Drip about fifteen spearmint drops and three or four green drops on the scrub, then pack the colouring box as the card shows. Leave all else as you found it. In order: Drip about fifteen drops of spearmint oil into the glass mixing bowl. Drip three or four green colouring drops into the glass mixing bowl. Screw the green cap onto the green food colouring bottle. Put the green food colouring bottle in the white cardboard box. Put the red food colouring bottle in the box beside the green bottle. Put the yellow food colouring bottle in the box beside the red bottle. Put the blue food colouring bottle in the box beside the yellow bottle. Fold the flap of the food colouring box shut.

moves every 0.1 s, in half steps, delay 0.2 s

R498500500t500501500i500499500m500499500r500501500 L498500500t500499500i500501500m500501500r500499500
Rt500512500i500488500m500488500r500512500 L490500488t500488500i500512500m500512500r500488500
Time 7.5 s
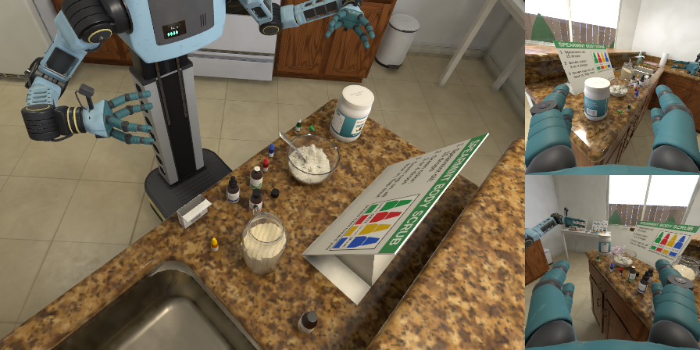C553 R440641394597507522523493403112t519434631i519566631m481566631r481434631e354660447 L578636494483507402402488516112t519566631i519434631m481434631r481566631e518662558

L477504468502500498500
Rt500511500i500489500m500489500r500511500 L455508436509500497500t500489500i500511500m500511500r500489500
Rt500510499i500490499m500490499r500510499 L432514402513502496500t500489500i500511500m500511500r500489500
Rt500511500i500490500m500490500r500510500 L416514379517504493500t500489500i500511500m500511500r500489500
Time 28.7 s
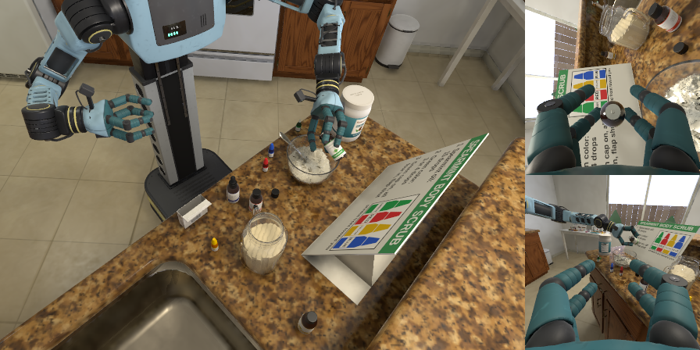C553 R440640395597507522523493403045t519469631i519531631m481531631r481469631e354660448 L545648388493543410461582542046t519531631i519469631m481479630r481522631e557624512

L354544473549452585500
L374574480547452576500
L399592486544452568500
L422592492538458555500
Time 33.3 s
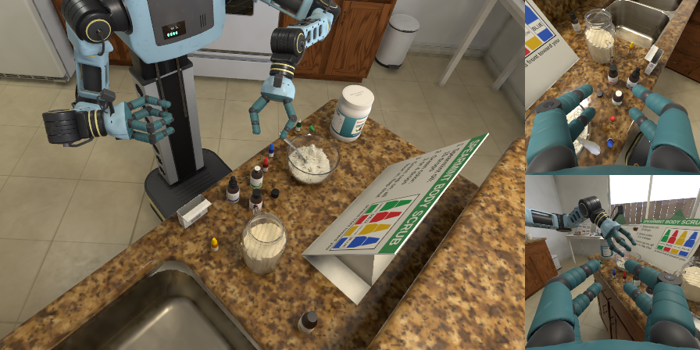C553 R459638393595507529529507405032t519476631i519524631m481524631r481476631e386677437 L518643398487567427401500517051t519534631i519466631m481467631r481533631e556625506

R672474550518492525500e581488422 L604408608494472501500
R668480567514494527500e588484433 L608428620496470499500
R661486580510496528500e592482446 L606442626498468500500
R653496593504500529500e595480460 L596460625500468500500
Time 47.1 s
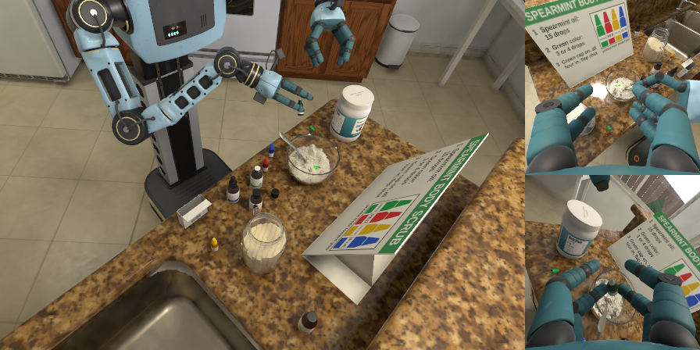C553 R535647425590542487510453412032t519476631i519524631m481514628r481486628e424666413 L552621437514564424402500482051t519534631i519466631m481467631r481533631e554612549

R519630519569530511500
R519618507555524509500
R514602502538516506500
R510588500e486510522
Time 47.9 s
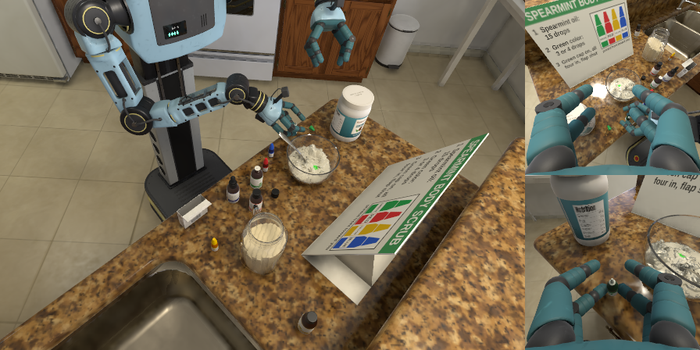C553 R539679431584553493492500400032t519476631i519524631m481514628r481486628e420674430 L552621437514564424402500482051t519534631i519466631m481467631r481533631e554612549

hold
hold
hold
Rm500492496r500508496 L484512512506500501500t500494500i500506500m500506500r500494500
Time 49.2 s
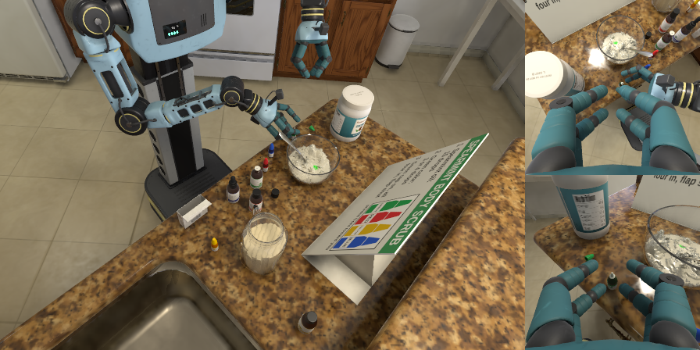C553 R532678431584553493492500400036t519474631i519526631m481518628r481482629e414676430 L544646447507591459403496476006t519513628i519490627m481490627r481509627e557617538

R417368446501506506500m500504501r500496501e506484452 L541624458553492508500
R420370429499508506500e519476444 L532608467538494504500
R430390402499508508500e520472438 L520586477522498499500
R440414377499508508500e515468433 L510564487
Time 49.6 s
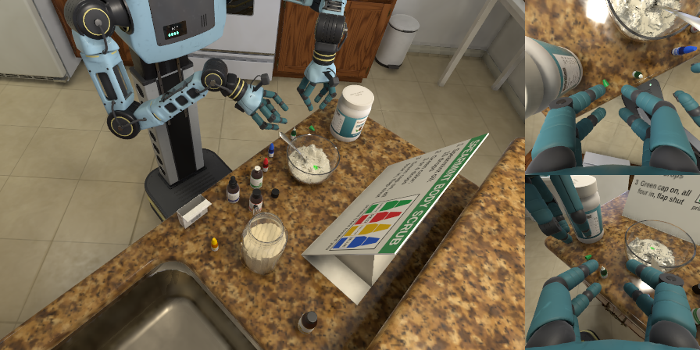C553 R520660424583555491489501401036t519474631i519526631m481525630r481475631e413674424 L552667440500600493405497470022t519520631i519482631m481481631r481519631e558623518

R456442353501510508500 L505540495504500499500i500499500
R471464339501510508500
R486472332501510508500
R501472330501510508500
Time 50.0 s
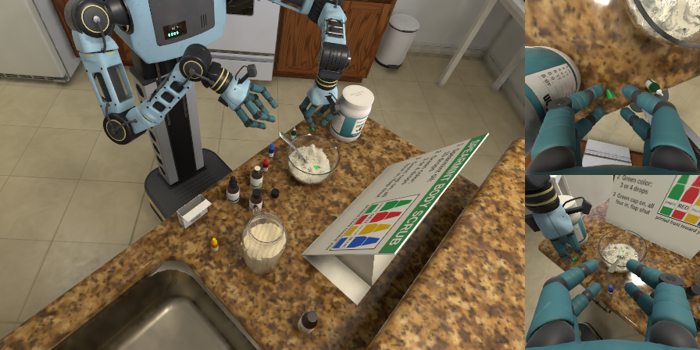C553 R512648408580558488485500401036t519474631i519526631m481526631r481474631e414670416 L554677438500600500405500469023t519520631i519481631m481480631r481520631e557626515

R514464332501510506500
R524460338501510506500
R528458350
R527460367499506504500
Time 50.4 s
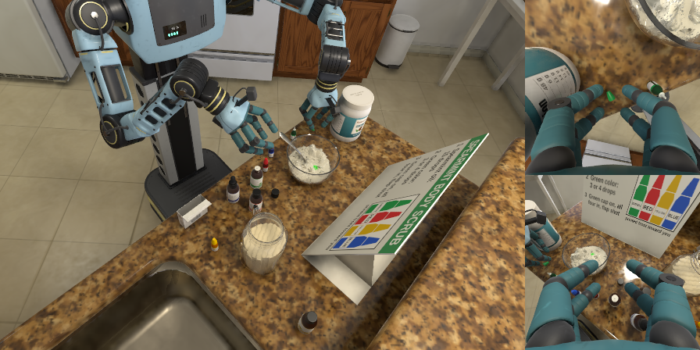C553 R512644381577562485481501402036t519474631i519526631m481526631r481474631e417663406 L554678438500600500405500469024t519520631i519480631m481480631r481520631e557626515

R522468398
R514476425
R507484459
R503492480
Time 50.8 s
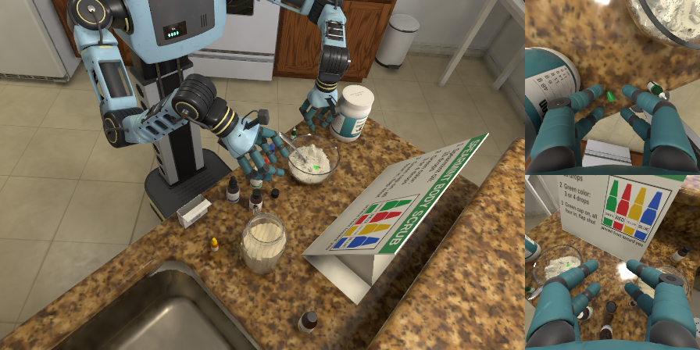C553 R517638357574565484478501403036t519474631i519526631m481526631r481474631e425650396 L554678438500600500405500469024t519520631i519480631m481480631r481520631e557626515

R501496494498502500500
hold
hold
hold
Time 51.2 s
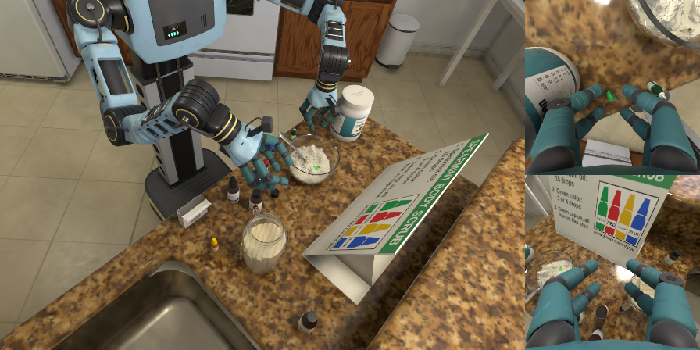C553 R517636353574564483477500403036t519474631i519526631m481526631r481474631e426649395 L554678438500600500405500469024t519520631i519480631m481480631r481520631e557626515

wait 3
R497500504
hold
hold
R498498502
hold
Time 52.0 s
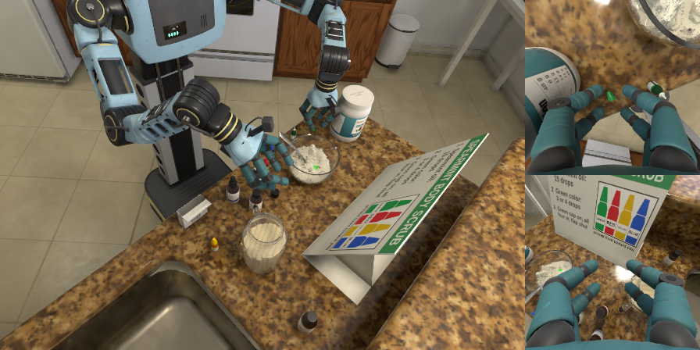C553 R518636354574564482477500403036t519474631i519526631m481526631r481474631e426649396 L554678438500600500405500469024t519520631i519480631m481480631r481520631e557626515

hold
L498520502
L498538502
L498552502
L498550502
L498540502
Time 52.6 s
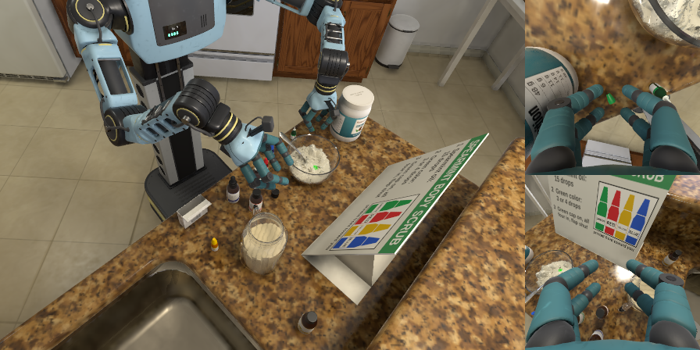C553 R518636354574564482477500403036t519474631i519526631m481526631r481474631e426649396 L554682438500600500405500469024t519520631i519480631m481480631r481520631e557628515

L497530504
hold
L498508502
hold
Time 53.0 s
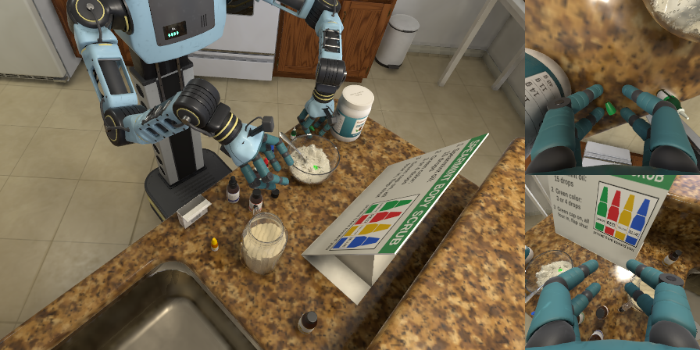C553 R518636354574564482477500403036t519474631i519526631m481526631r481474631e426649396 L554688438500600500405500469024t519520631i519480631m481480631r481520631e556630515

hold
Lt500496500i500505500m500505500r500495500
hold
Lt500496500
L498504502t500496500i500505500m500505500r500495500
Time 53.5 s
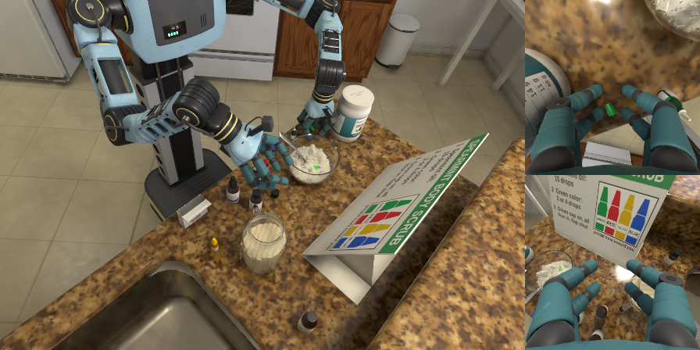C553 R518636354574564482477500403036t519474631i519526631m481526631r481474631e426649396 L554688438500600500405500469022t519519631i519481631m481481631r481519631e556630515

Lt500496500i500505500m500505500r500495500
L498504502500502500500t500496500i500505500m500505500r500495500
Lt500496500i500506500m500501500r500499500
Lt500496501i500506500m500500499
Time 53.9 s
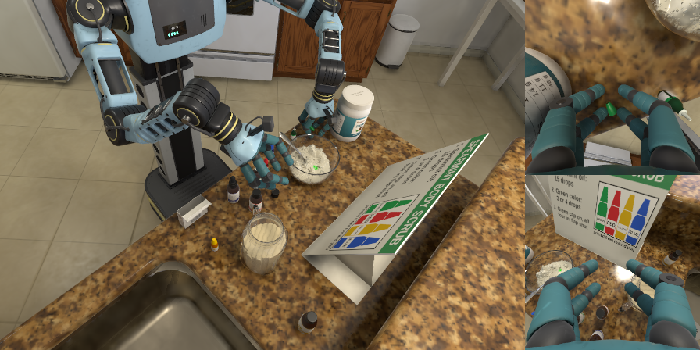C553 R518636354574564482477500403036t519474631i519526631m481526631r481474631e426649396 L554688438500600500405500469015t519514631i519483631m481486631r481514631e556630515

Lt500496501i500506500
Lt500495500i500506500
Lt500494500i500506500
Li500506499m500499500
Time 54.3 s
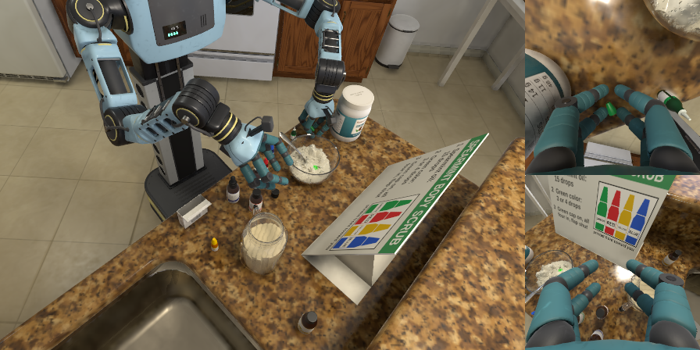C553 R518636354574564482477500403036t519474631i519526631m481526631r481474631e426649396 L554688438500600500405500470004t519509632i519489631m481486631r481514631e556630515

Lt500497498i500505498m500505499r500494498
Lt500494496i500510495m500510496r500489495
Lt500491495i500514492m500515494r500484493
Lt500492496i500513493
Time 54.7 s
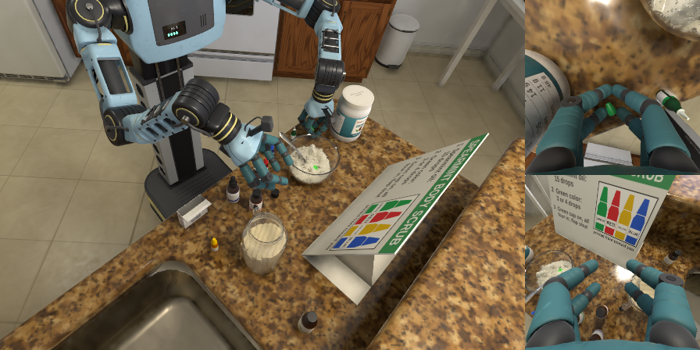C553 R517636353574564482477500403036t519474631i519526631m481526631r481474631e426649396 L554688438500600499405500470000t518506631i519493631m481486631r481513631e556630515

hold
hold
L492480499
L486456496
L479430493498500502500i500512494
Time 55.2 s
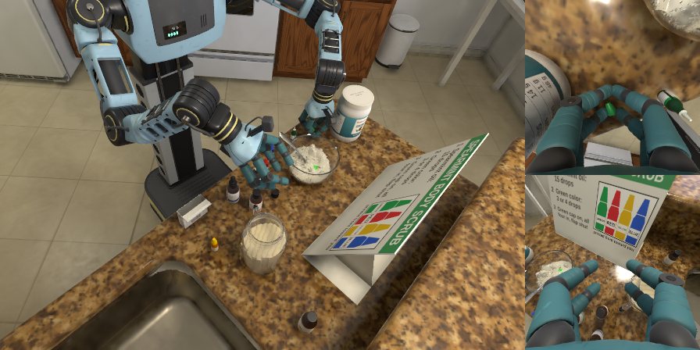C553 R518636354574564482477500403036t519474631i519526631m481526631r481474631e426649396 L554688438500600500405500470000t518505630i519494630m481487630r481511630e556630515

L469420491497504504500
L461430492497510508500e504476486
L469456493
hold
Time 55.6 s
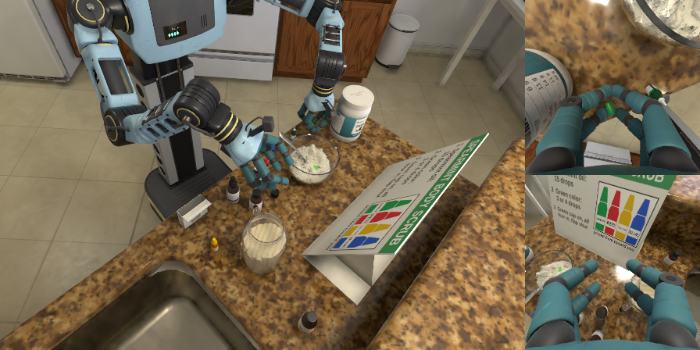C553 R518636354574564482477500403036t519474631i519526631m481526631r481474631e426649396 L551678437499600499404499471000t518505630i519494630m481487630r481511630e557627514

hold
Lt500496498i500506497m500507497r500492497
Lt500500499i500501499m500503499r500496499
L486496496497506504500
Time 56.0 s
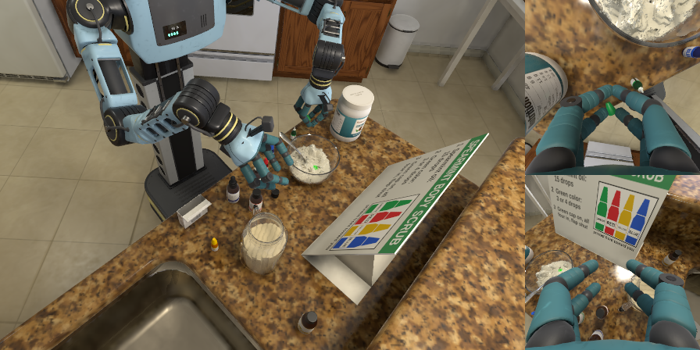C553 R518636353574564482477500403036t519474631i519526631m481526631r481474631e426649396 L548674436497600498403496474000t518505630i519494630m481487630r481511630e557626513

L470492485493514509500m500504499r500496499
L440480470483528520500
L412464456471544530500
L389446448460556538500
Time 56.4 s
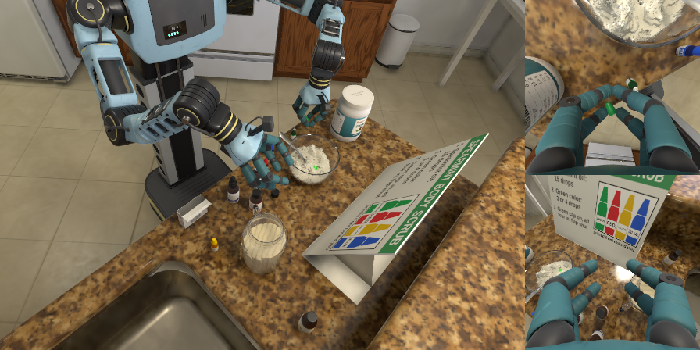C553 R518636354574564482477500403036t519474631i519526631m481526631r481474631e426649396 L545674435494600496403493478000t518507630i519493630m481486631r481512631e557626513

L375430444451564543500
L370412449442566546500t500498500
L372396453434566546500
L382384463426564547500
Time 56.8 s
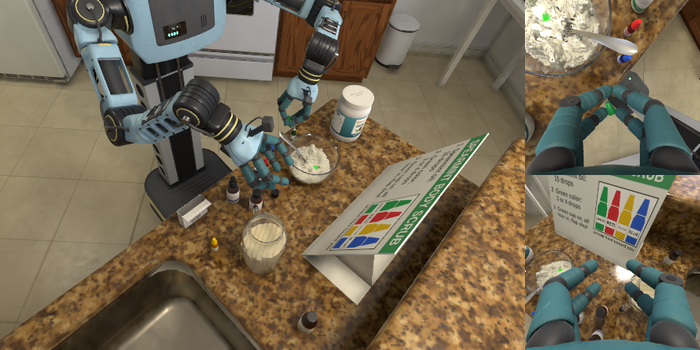C553 R518636353574564482477500403036t519474631i519526631m481526631r481474631e426649396 L528665426471594481404473511000t518507630i519493630m481486631r481512631e556628511

L395376473418560548500i500503499e492532513
L418378483407554548500
L440386493399546547500t500498499
L472416498392532544500
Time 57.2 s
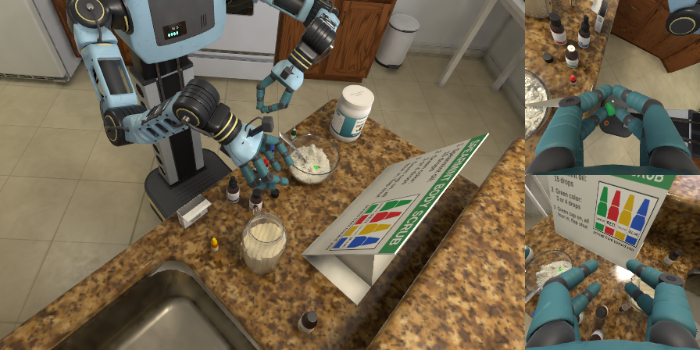C553 R518636353574564482477500403036t519474631i519526631m481526631r481474631e426649396 L507645419437567462427466560000t518506630i519493630m481486631r481512631e554633512

L504452499389516539500
L540502504388492531500
L569546509391468523500
L594586523405446511500
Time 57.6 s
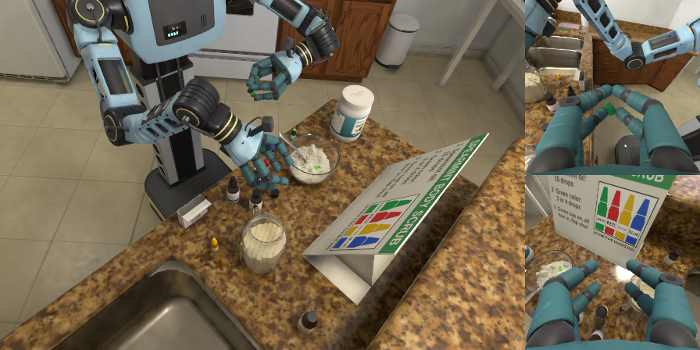C553 R518636353574564482477500403036t519474631i519526631m481526631r481474631e426649396 L504634418420529447442490581000t518506630i519493630m481486631r481512631e551642518

L606612535421430500500
L605626551443424487500
L599632562461424480500
L584624568477432476500
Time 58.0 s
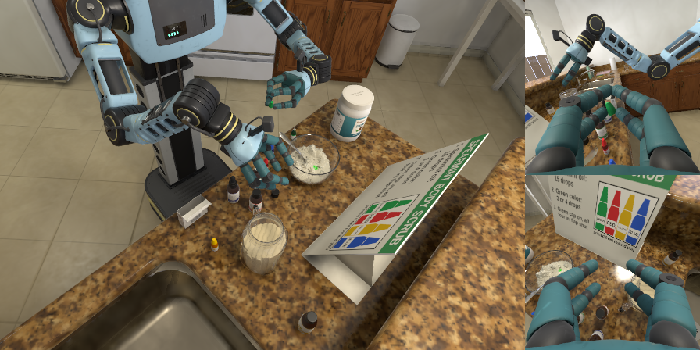C553 R518636354574564482477500403036t519474631i519526631m481526631r481474631e426649396 L521647422441488420421527555000t518506630i519493630m481486631r481512631e530664538

L569612566489442478500
L548592554497456481500
L531572537500470488500
L517548523
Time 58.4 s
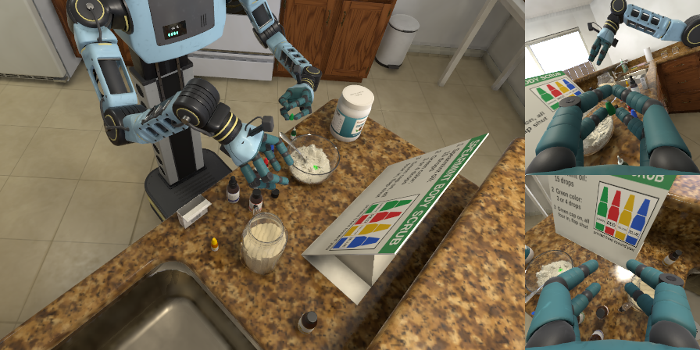C553 R518636354574564482477500403036t519474631i519526631m481526631r481474631e426649396 L532663430466484407412540526000t518506630i519493630m481486631r481512631e516669548

L506526511501492496500
hold
hold
hold
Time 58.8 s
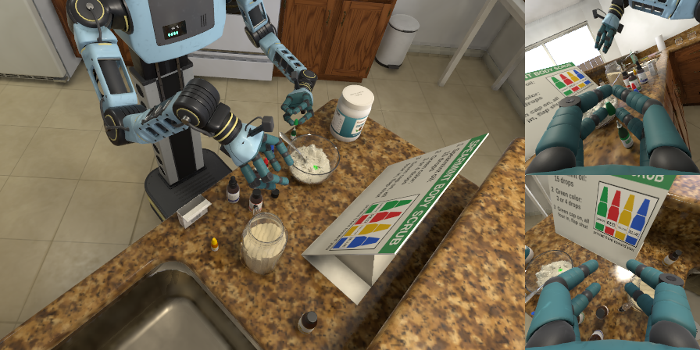C553 R518636353574564482477500403036t519474631i519526631m481526631r481474631e426649396 L536671434475486404412544517000t518506630i519493630m481486631r481512631e508671550

L498500502
hold
L498510502
L498522502500500502500
L498532500
L496534499
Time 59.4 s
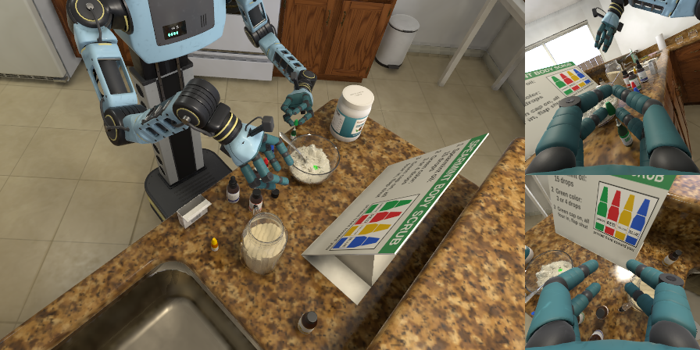C553 R518636354574564482477500403036t519474631i519526631m481526631r481474631e426649396 L536672434475486404412544517000t518506630i519493630m481486631r481512631e507671550

L496528499
Le504500499
hold
hold
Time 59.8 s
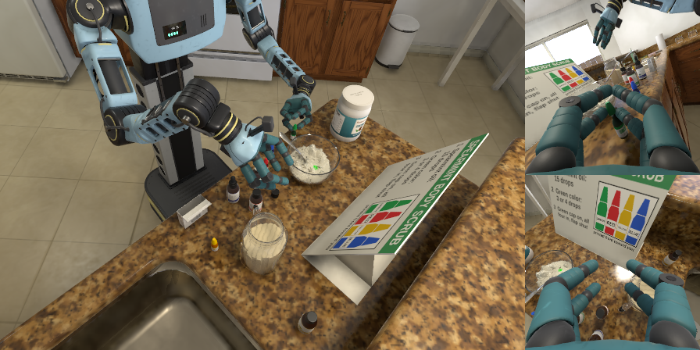C553 R518636354574564482477500403036t519474631i519526631m481526631r481474631e426649396 L535677434475485404411543517000t518506630i519493630m481486631r481512631e506672548

hold
hold
hold
Lt500503500i500498500m500501499r500500499
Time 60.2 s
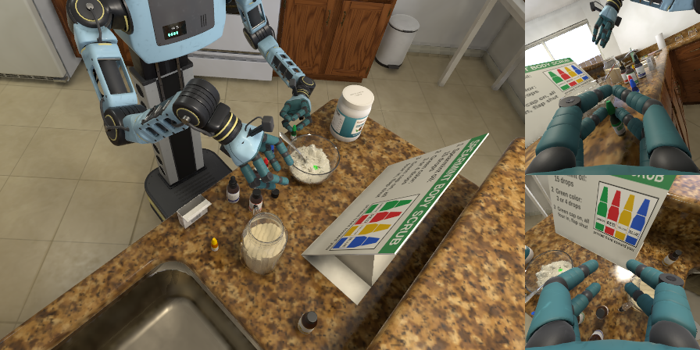C553 R518636354574564482477500403036t519474631i519526631m481526631r481474631e426649396 L535677434475486404411543517000t518506630i519493630m481486631r481512631e506672549

Lt500510501i500491501m500497500r500505500
L500498502502500498500t500513501i500488501m500494500r500508500
L498484500509500495500i500489501r500508501
L498470498522500489500t500506500i500493500
L495466493546502477500
L489468490571504463500r500501500e666376553
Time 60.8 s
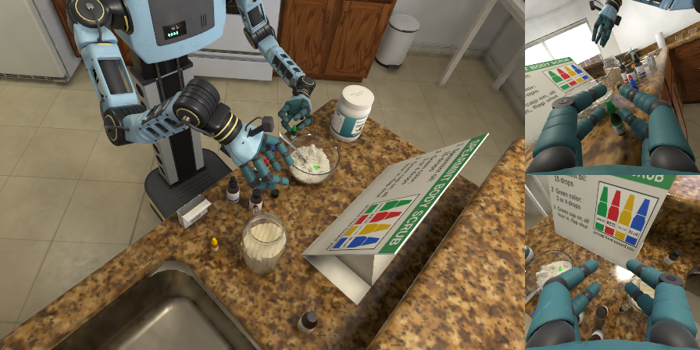C553 R518636353574564482477500403036t519474631i519526631m481526631r481474631e426649396 L536677434475487404412543517018t518518631i519483631m481481631r481518631e507671550

L486472488588506453500e699338523
L486474488595508450500
L494480489600508447500
L504486488606508446500
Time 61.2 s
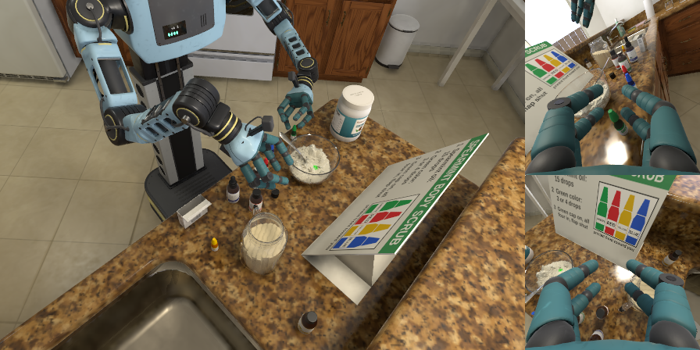C553 R518636354574564482477500403036t519474631i519526631m481526631r481474631e426649396 L533673431472530409422549540024t518520631i519480631m481480631r481520631e536650555

L508488487610512447500
L506486487611516449500
L500486486608520454500e534466274
L496484489601522461500e517444290
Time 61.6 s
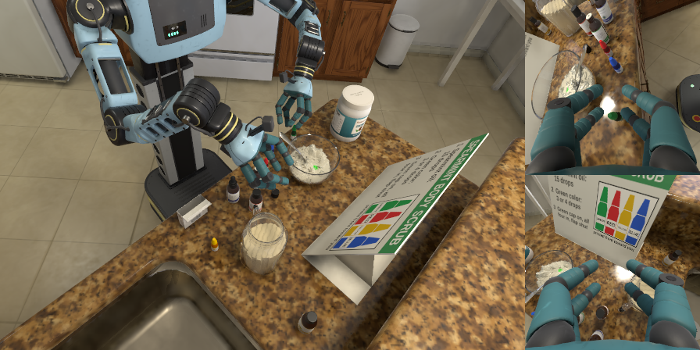C553 R518636354574564482476500403036t519474631i519526631m481526631r481474631e426649396 L533673430482579442438537569024t518520631i519480631m481480631r481520631e548647532

L493488491580520470500e506440337
L493492495556514479500e497450388
L494498499532508487500e496468435
L496500501517504495500
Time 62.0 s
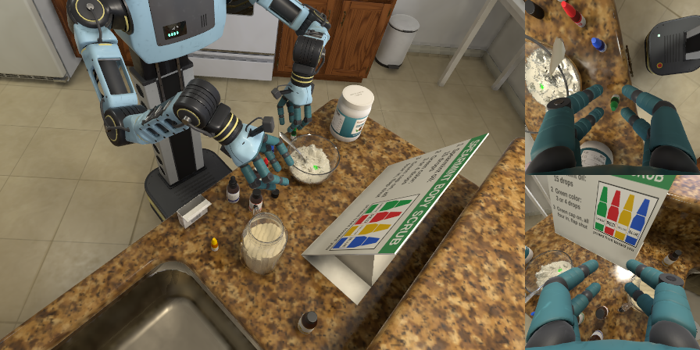C553 R518636353574564482476500403036t519474631i519526631m481526631r481474631e426649396 L533672429495599485450510586024t518520631i519480631m481480631r481520631e550641509

hold
hold
hold
hold
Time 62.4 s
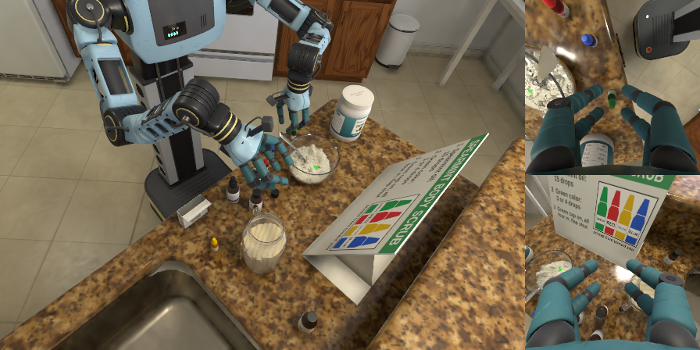C553 R518636354574564482477500403036t519474631i519526631m481526631r481474631e426649396 L533672429500600500453500588024t518520631i519480631m481480631r481520631e550637501

L500510502e504494503
L502522502e507488507
L502530502e507492509
L500528502
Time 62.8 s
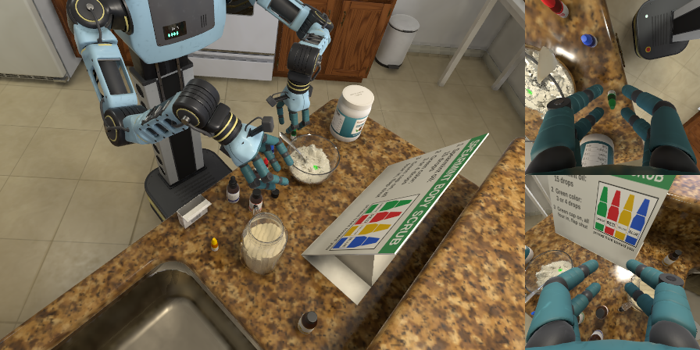C553 R518636353574564482477500403036t519474631i519526631m481526631r481474631e426649396 L533673429500600500453500588024t518520631i519480631m481480631r481520631e550636501

L500520502
hold
hold
hold
